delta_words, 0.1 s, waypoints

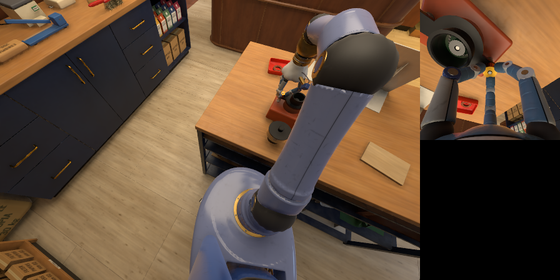R 321 498 502, -1 100 0, -92 0 39, 18, tips 0 -17 146, 15 8 146, -14 9 146. Base. Head 8 62. Camera 628, 0 88 47, 100 0 0

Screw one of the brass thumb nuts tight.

R right 1 up 1 near 1 cw 27 close 14t500519489i476487484m523485484 B500500500 E499500
